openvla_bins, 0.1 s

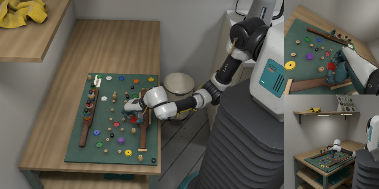R -43 117 1240, -1 71 71, -87 -35 34, 18, tips 17 20 107, 18 62 108, 6 44 64, -10 42 58, -22 41 52. Base. Camera 1048, 0 -70 -71

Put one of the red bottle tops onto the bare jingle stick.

138 122 132 128 131 131 5 128 128 128 128 128 128 128 128 128 128 128 128 128 128 128 128 128 128
